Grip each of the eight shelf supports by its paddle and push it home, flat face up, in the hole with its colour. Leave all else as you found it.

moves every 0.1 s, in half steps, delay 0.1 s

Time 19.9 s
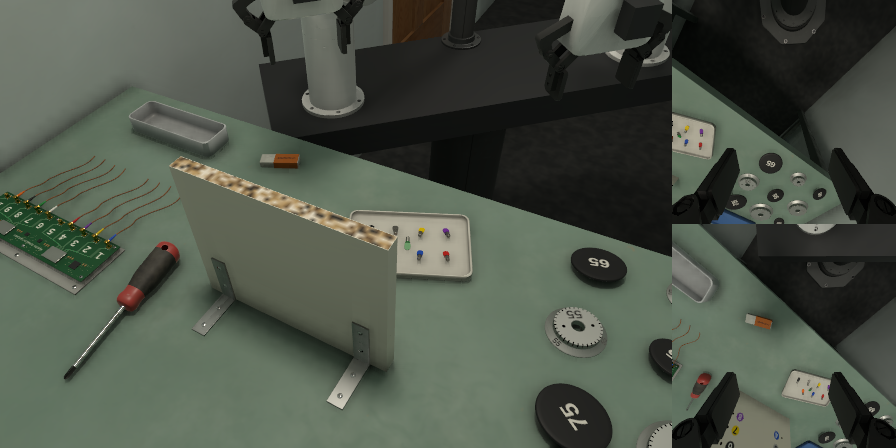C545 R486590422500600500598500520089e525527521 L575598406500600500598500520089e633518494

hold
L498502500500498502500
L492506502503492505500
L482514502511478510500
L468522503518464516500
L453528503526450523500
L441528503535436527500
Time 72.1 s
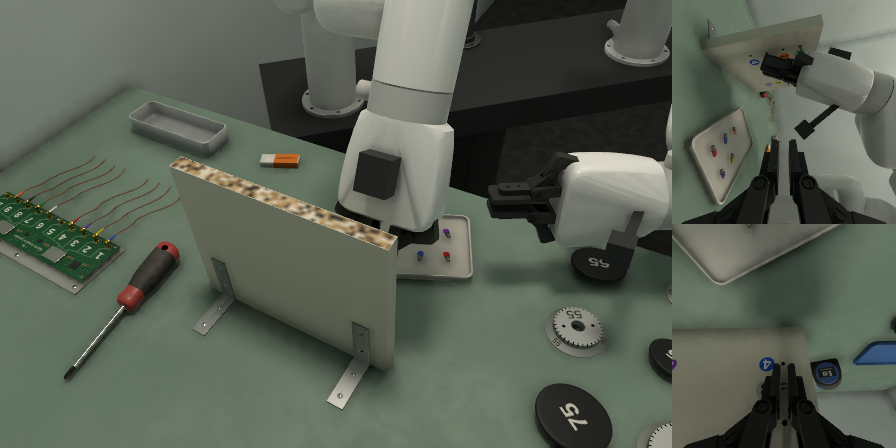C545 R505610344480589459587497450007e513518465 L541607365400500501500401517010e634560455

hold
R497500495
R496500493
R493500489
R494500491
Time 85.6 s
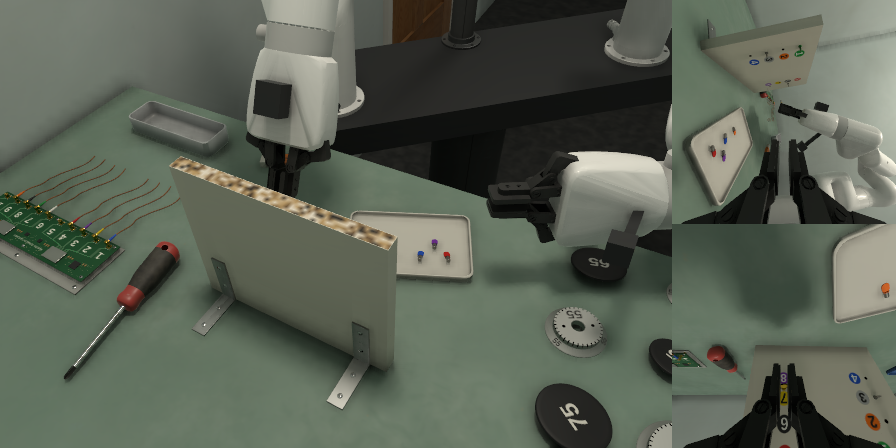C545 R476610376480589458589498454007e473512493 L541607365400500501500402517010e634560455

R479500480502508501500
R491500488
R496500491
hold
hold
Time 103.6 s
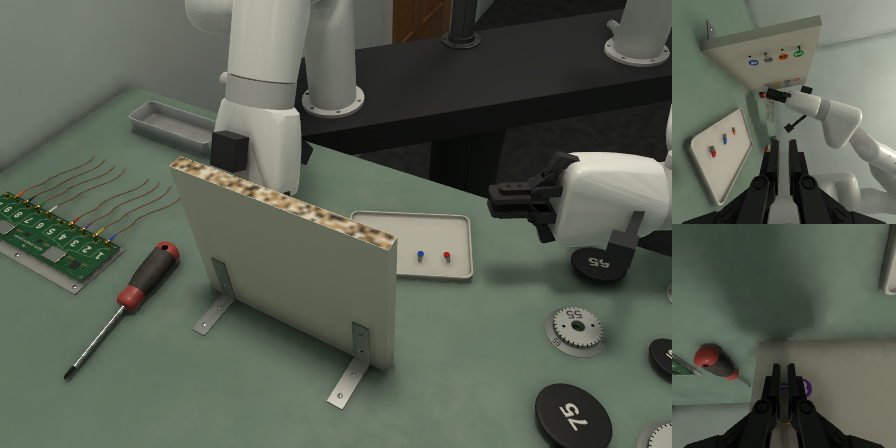C545 R467618366479589460586497449007e489511475 L541607365400500501501402518010e634561455

R496500493
R496500491
R496500491
hold
hold
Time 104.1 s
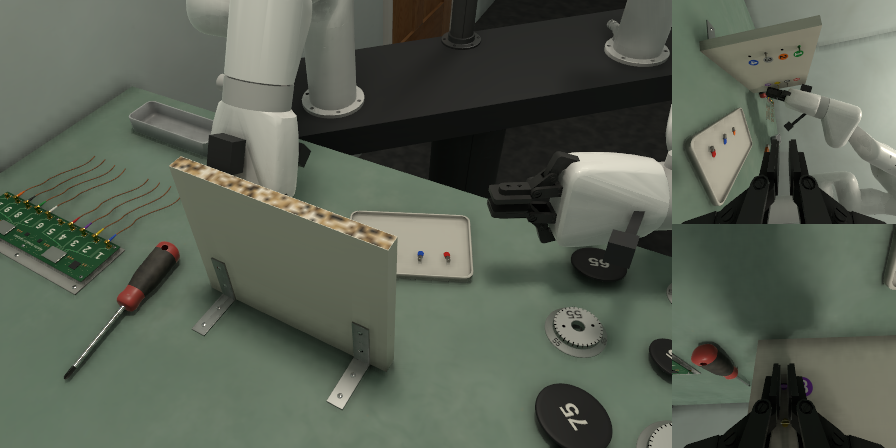C545 R466618364480589460586496449007e491512474 L541607365400500501501402518010e634561455

hold
hold
R500500498500500500510
R500500498500500500506
hold
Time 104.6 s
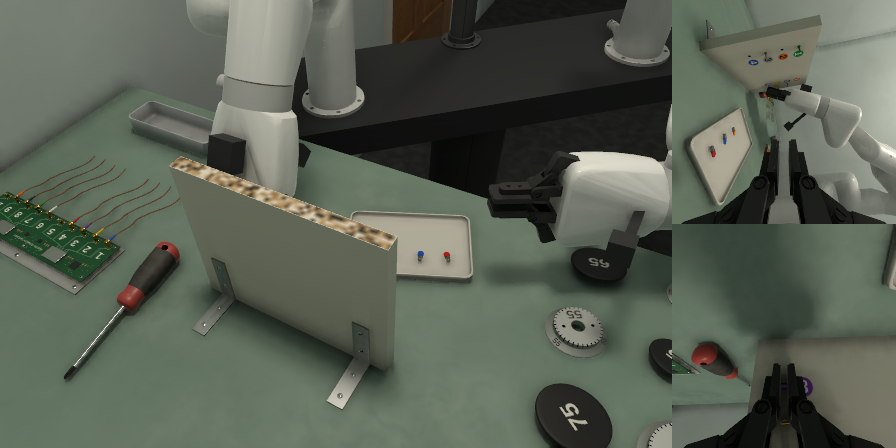C545 R466618364479589460586497448009e491512474 L541607365400500501501402518010e634561455

hold
hold
hold
Re508500500
hold
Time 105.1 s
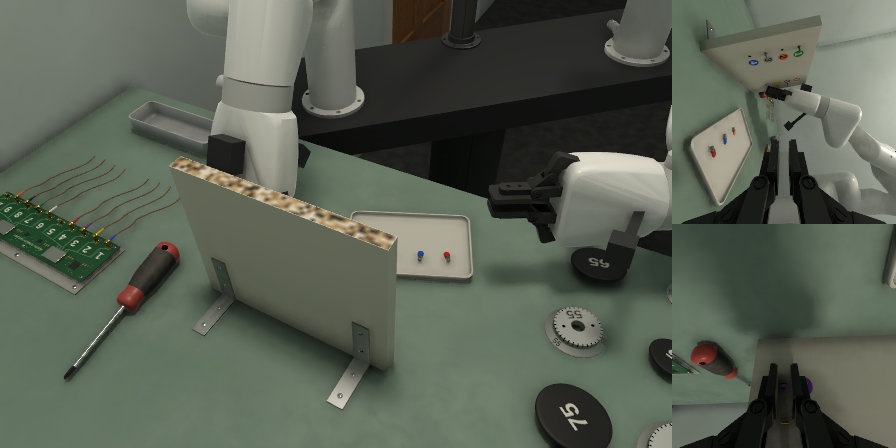C545 R466618364479589460586497449013e491512474 L541607365400500501501402518010e634561455

R502500501e515500501
R505498511
R513500522502498500500
R514502534506494499500
R523502538512486497500
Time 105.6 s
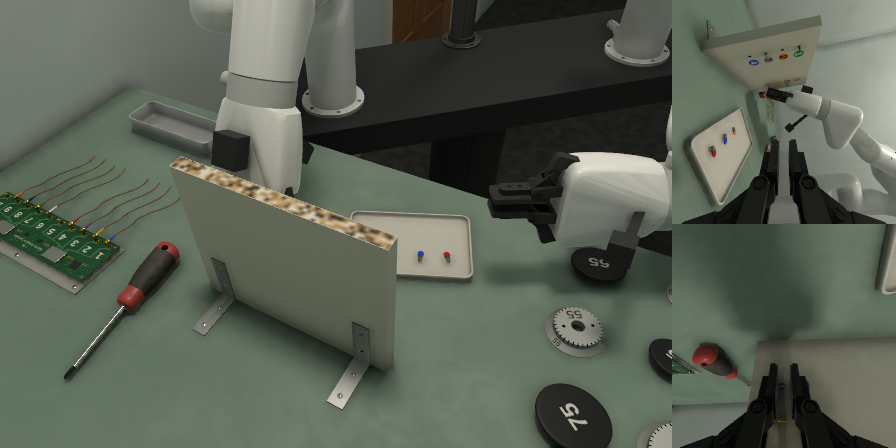C545 R467618366480589460586497449013e490511476 L541607365400500501501402518010e634561455

R539498536518478498500
R563496532524470496500 L500500500
R580498524528468498500
R580500516528468498500
R584504509528468498500
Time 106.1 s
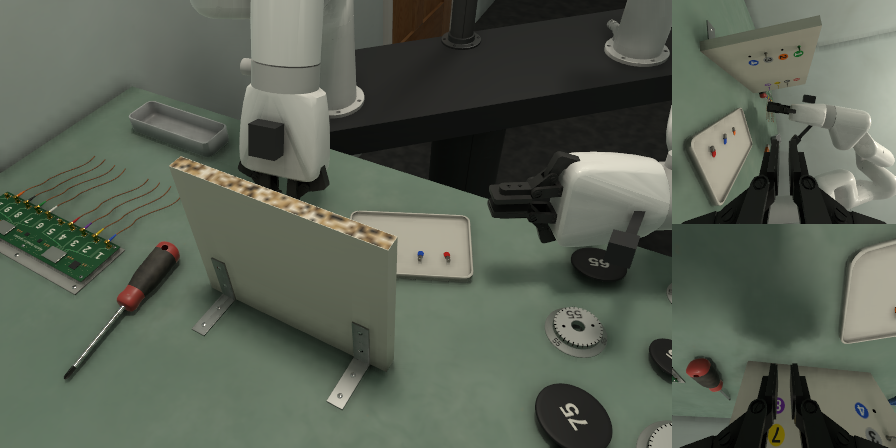C545 R479618374488595471594501466013e470513483 L541607365400500501500402518010e634561455

R579506506528468496500
R582510501528468496500
R580512500526470496500
R575518497524470496500
R569522498522472497500
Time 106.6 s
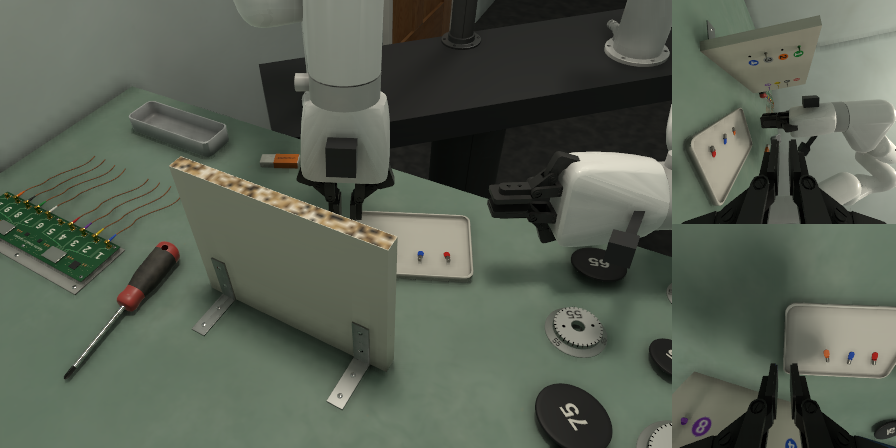C545 R499620375497600492600503494013e470515471 L541607365400500501501402518010e634560455

R552526496520476497500
R538528497514482499500
R520524497510488498500
R510518500506492499500 L498500500
R501510498
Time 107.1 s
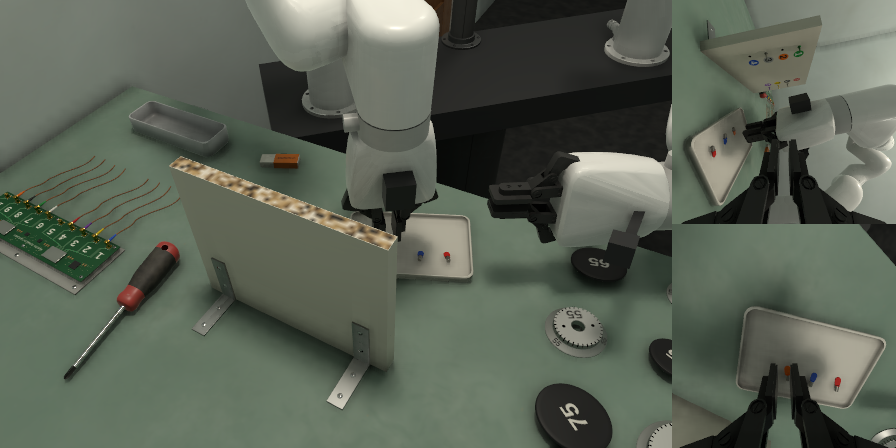C545 R511627375499600508599500513013e465523456 L541607365400500501501402518010e634560455

R500506500
R500502500
hold
hold
hold
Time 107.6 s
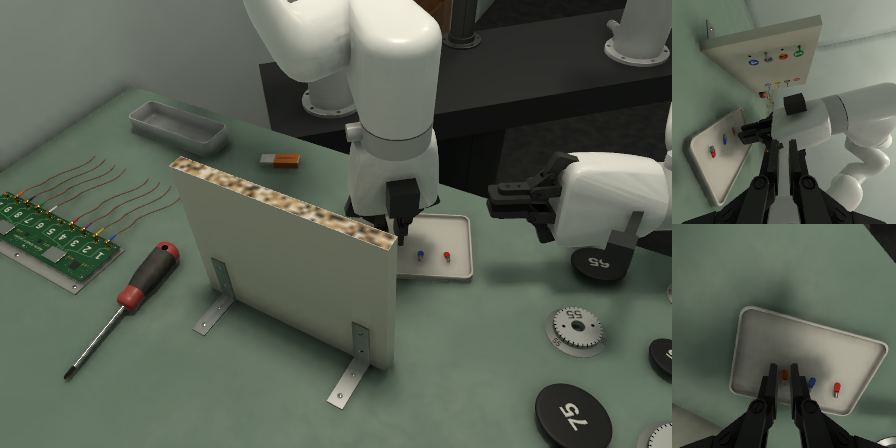C545 R511628375499600509599500514013e464524455 L541607365400500501501402518010e634561455

hold
hold
hold
R500508500500498500500
R500514502
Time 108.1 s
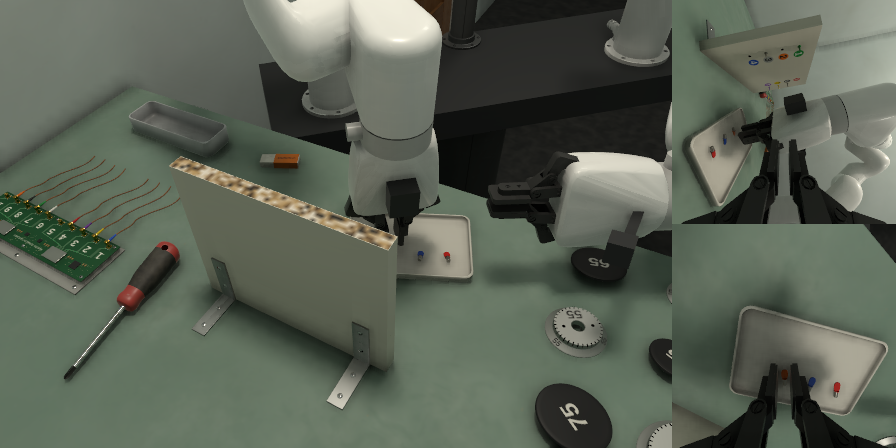C545 R511628375499600508599500514013e464524455 L541607365400500501501402518010e634561455

R500518502
R500512502500498500500
R502510500
R500506500
hold
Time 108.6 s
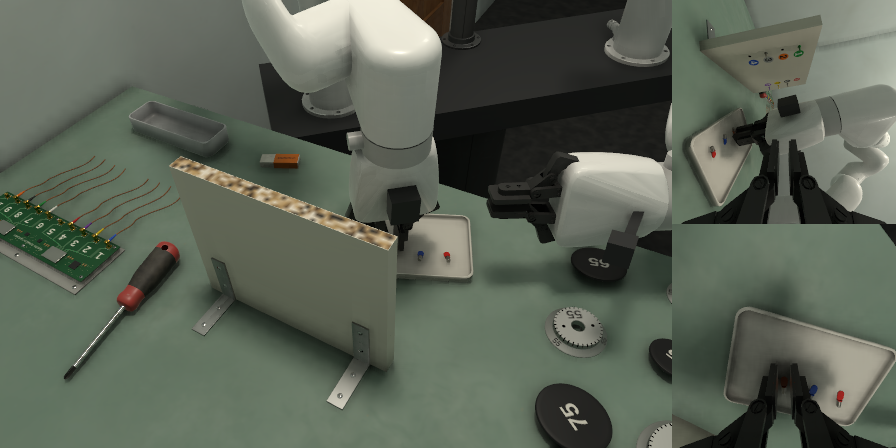C545 R511631375499600509599500516013e464525453 L541607365400500501501402518010e634561455

hold
hold
hold
hold
hold
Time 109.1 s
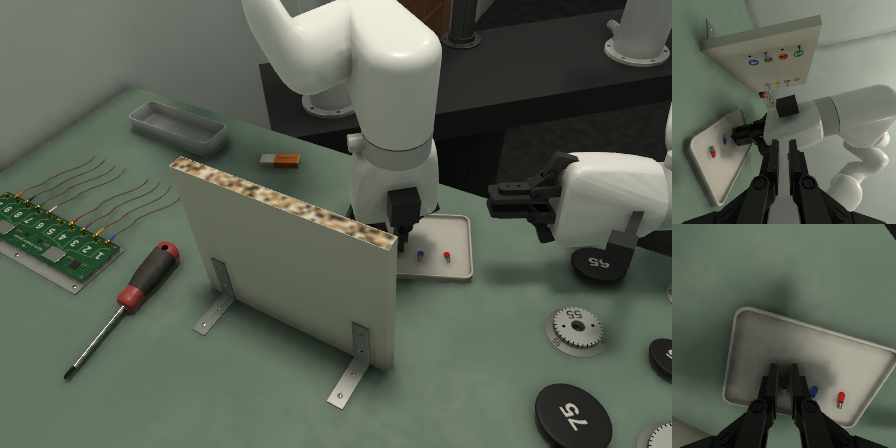C545 R511632375499600508599500516013e464525453 L541607365400500501501402518010e634561455

R500500500500500500487
hold
hold
hold
R500496500
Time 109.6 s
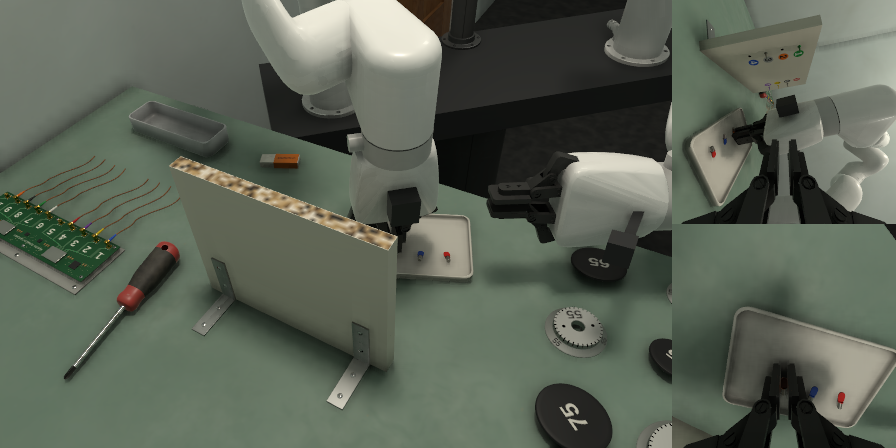C545 R511632375499600508599500516007e464525453 L541607365400500501501402518010e634561455

R500488500
R502472500502502500500
R509456502501504498500
R526438504503508495500
R548424511506510492500
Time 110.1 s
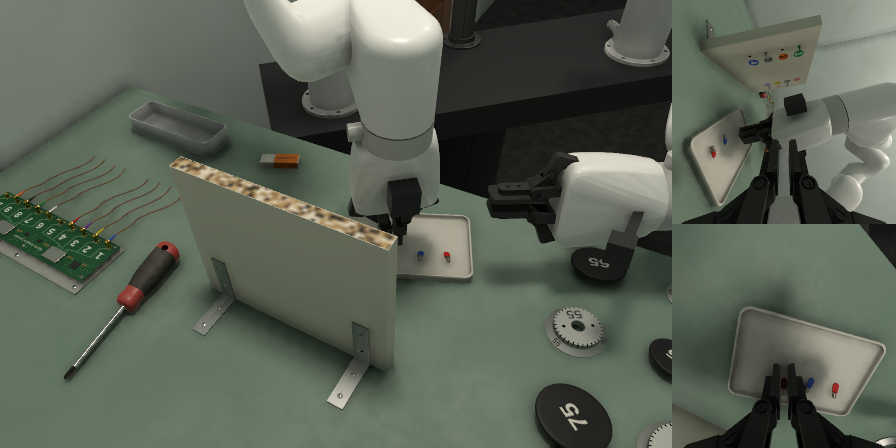C545 R512627375499600509599499515007e464524455 L541607365400500501501402518010e634561455

R571420512508510490500
R583426513508510490500
R586440509508510490500
R579456504506510492500
R562474500505508495500
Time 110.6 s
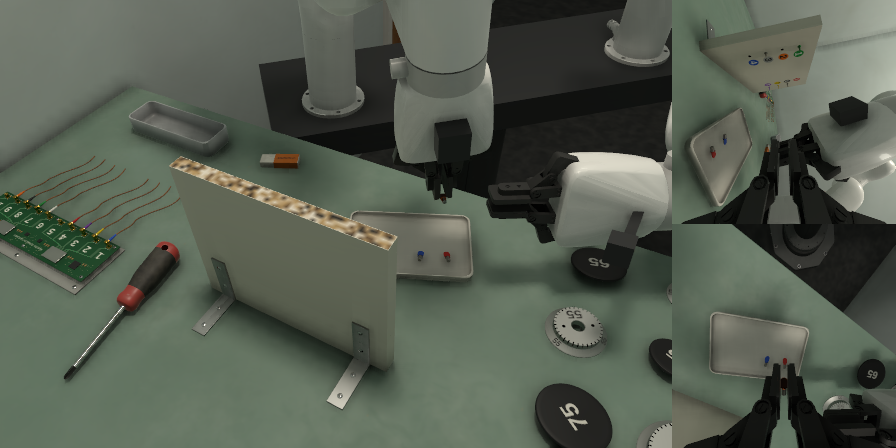C545 R528609377508599513599491506007e469521457 L541607365400500501501402518010e634561455

R542488496503506495500
R527494494
hold
hold
hold
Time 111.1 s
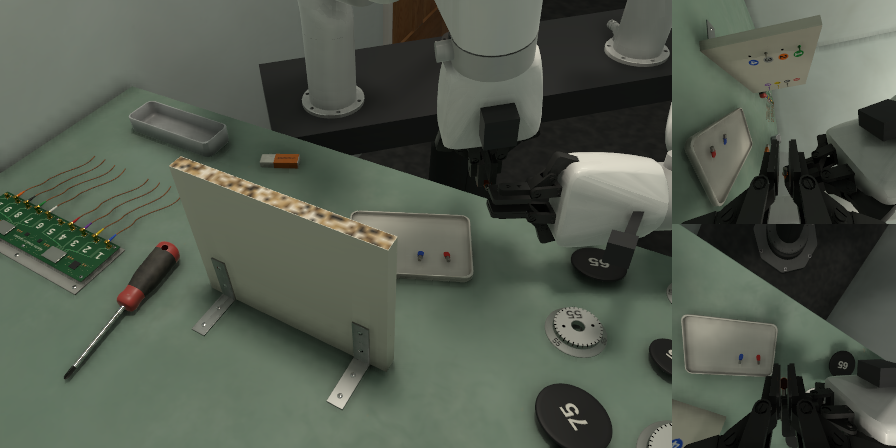C545 R538605377511598515599488501007e471522453 L541607365400500501501402518010e634561455

hold
hold
L500500500
hold
hold
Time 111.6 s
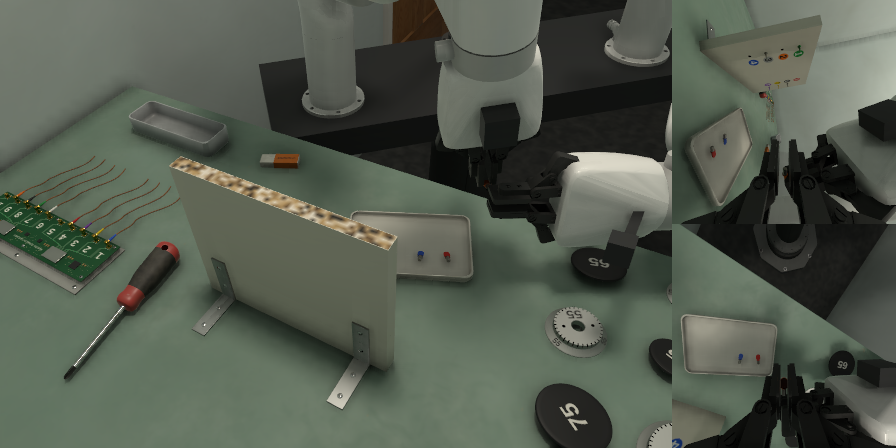C545 R538605377512598515599488501007e471522453 L541607365400500501501402518010e634561455

R504500493500498498500
R507498484499496496500
R504498481
R501498485
R502500491
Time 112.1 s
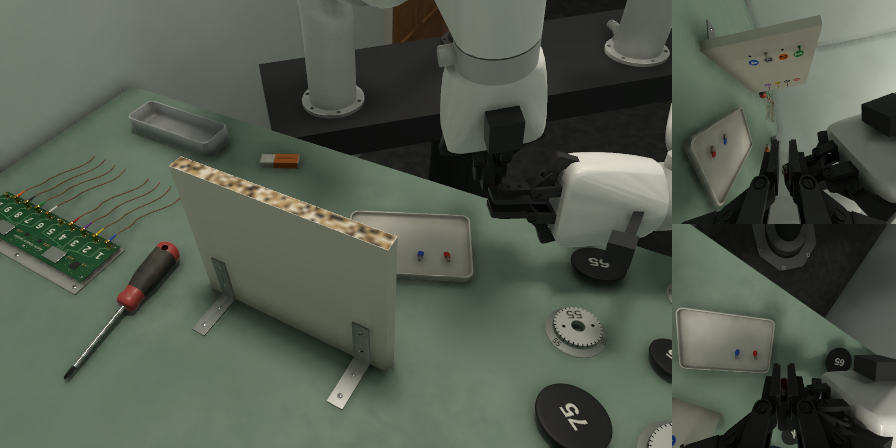C545 R539605374513598515599486503007e471524451 L541607365400500501501402518010e634561455

R501500494
hold
hold
hold
L500500500500500500490
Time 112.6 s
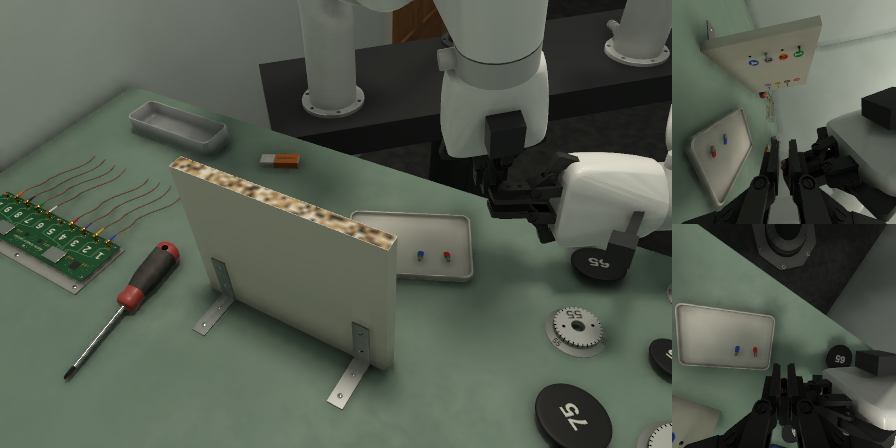C545 R539605373513598515599486503007e471524450 L541607365400500501501402518010e634561455

hold
hold
hold
hold
hold
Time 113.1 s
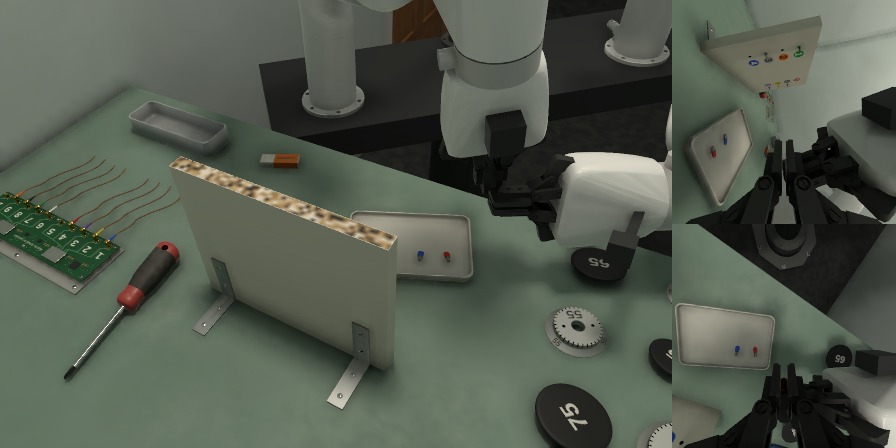C545 R539605373513598515599486503007e471524450 L541607365400500501501402518004e634561455

R500500500496500501510
R500500502488502501506
R501500504475504500500
R501502504467506499500
R501506504461506499500 L500500500
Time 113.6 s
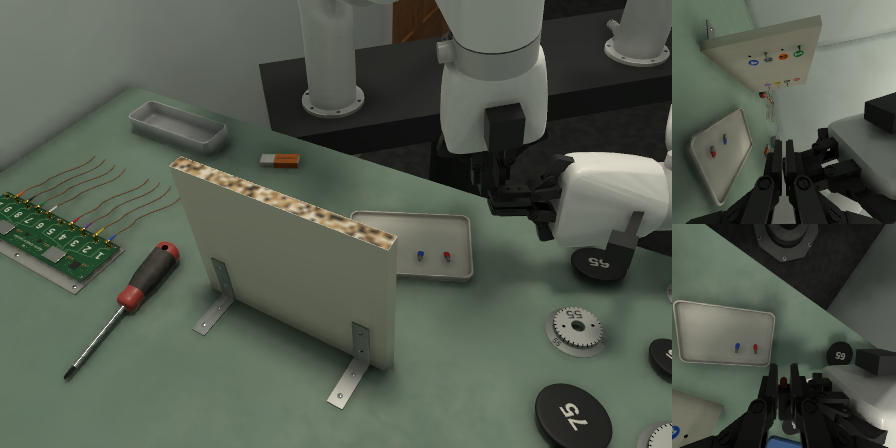C545 R539605373513599509599487503013e472521455 L541607365400500501501402518003e634561455

R501506504459506499500
R499508506459506499500
R501508504461506499500
R499510504461506499500
R500506500461506499500
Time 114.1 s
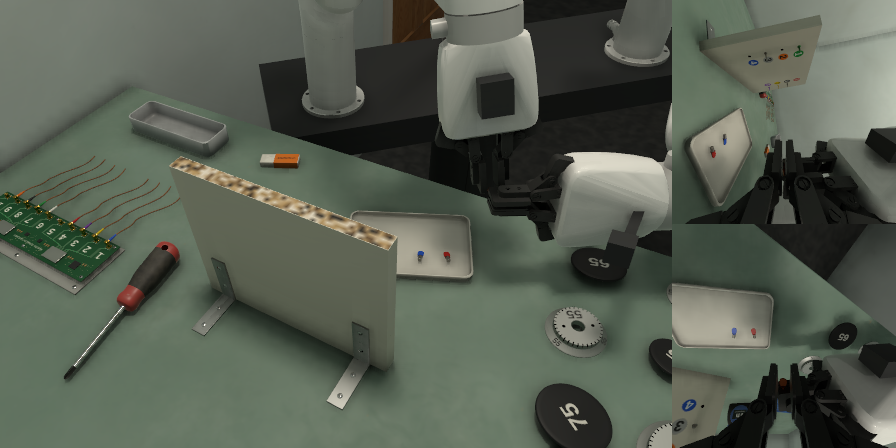C545 R539606374512595472599488502013e477513473 L541607365400500501501402518003e634561455

R503508503461506499500
R504506501465504498500
R503508503471504501500
R500504500480502501500
R500504502488502501500
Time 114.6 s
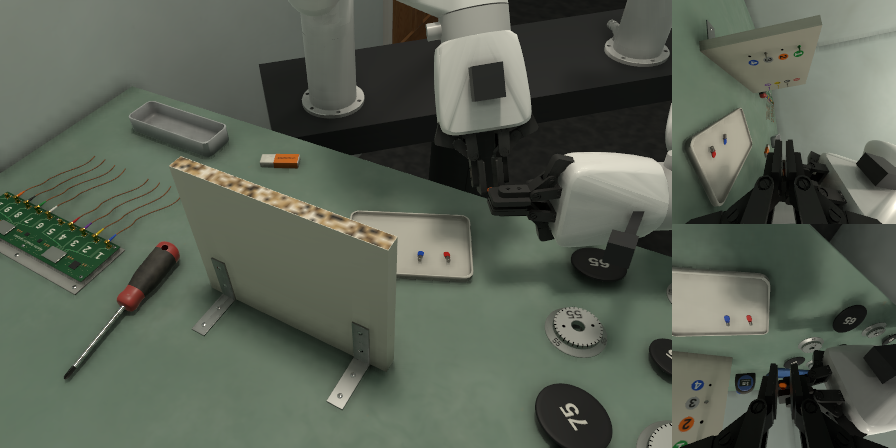C545 R540608374511582444599488501013e482511480 L541607365400500501501402518003e634561455

R498500499 L500500500
R502500500500500500500
hold
R498500499
R500500500500500500487
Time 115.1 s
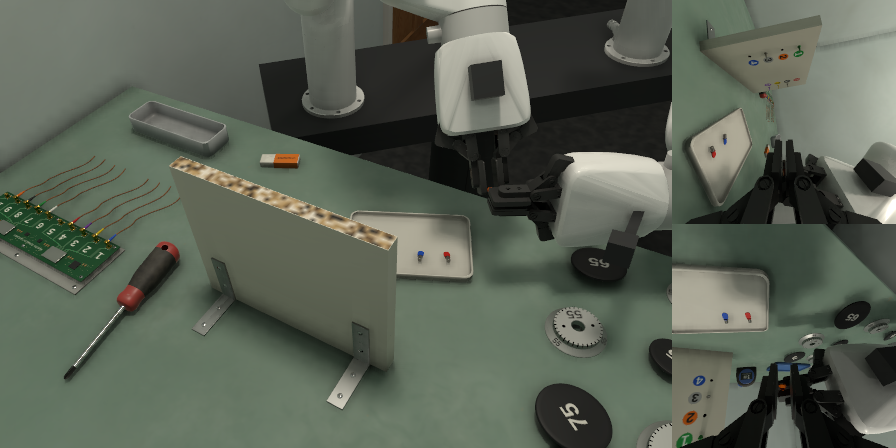C545 R540608375510579440599488501013e483511480 L541607365400500501501402518003e634560455

hold
hold
hold
L500500500500500500510
L500500500500500500504
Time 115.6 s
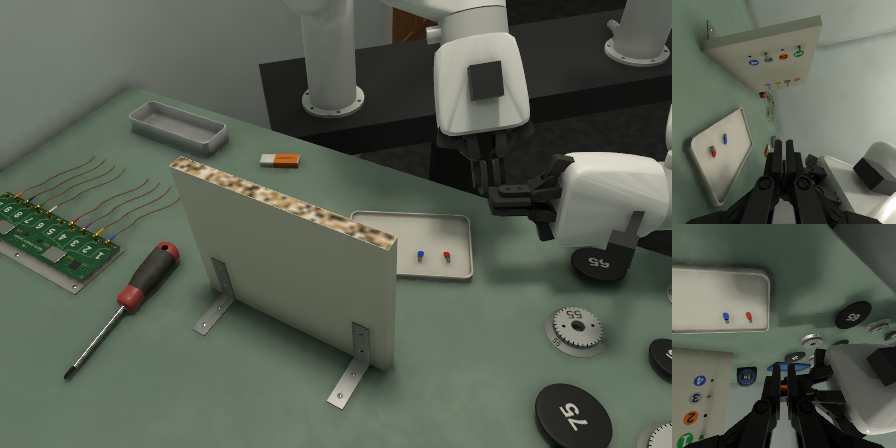C545 R540608375510579440599488501007e483511480 L541607365400500501500402518003e634560455

R498500500
R486500503
R473500506
R461496501502508500500
R455492492507516503500e476502512
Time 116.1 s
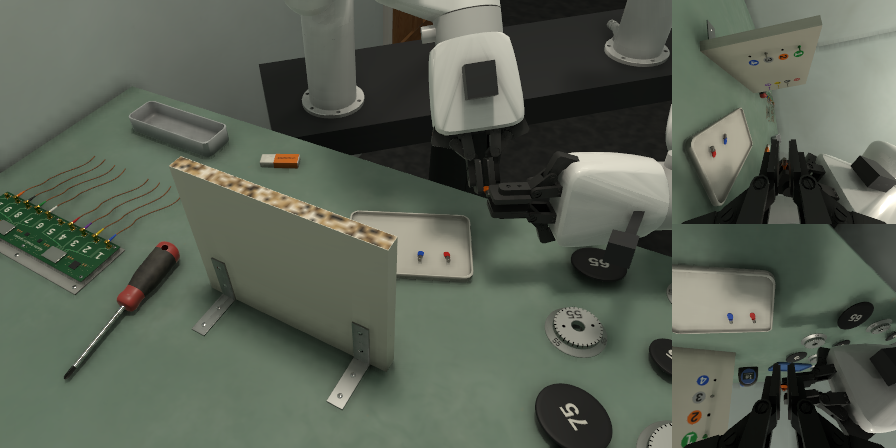C545 R537608375510579440599488501007e481511481 L541607365400500501500402518010e634560455

R443486476511526504500e487502505
R429484461514532505500e500500498
R426482446514538505500e522498487
R433486440514538505500e552496478
R443486433514536505500
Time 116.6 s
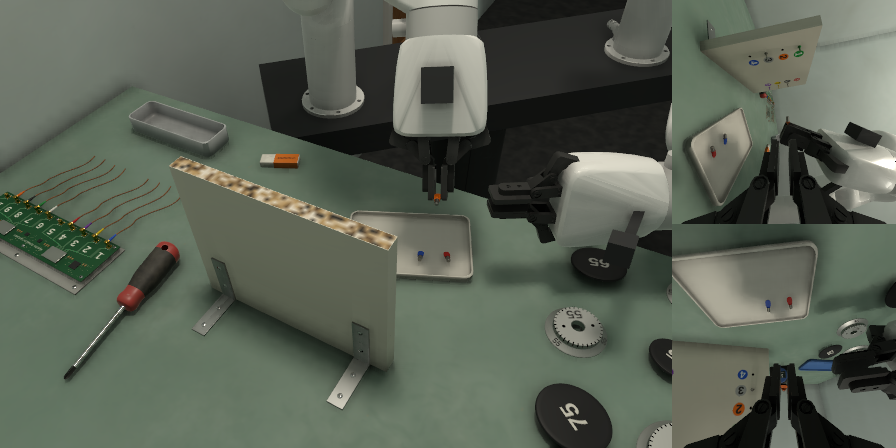C545 R522605368495584447597491478007e479511481 L541607365400500501500402518010e634560455

R447488432512532506500
R460490442510526506500
R470494450507522504500
R481498463505516503500
R488500474502510501500
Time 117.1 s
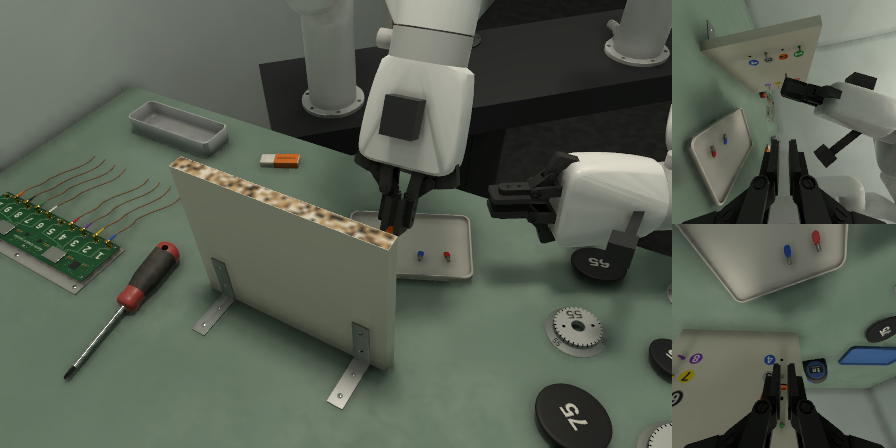C545 R510602354479589459588499453007e503513475 L541607365400500501500402518010e634561455

R493500487
R496500491500502500500
hold
R500500498
hold
